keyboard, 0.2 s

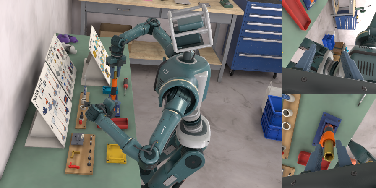R -45 960 1921, 0 100 0, 77 0 63, 30. L -23 933 1519, 40 37 84, 41 -89 19, 55. Base. Camera 1961, 5 48 87, 99 -11 0

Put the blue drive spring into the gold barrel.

R> r26
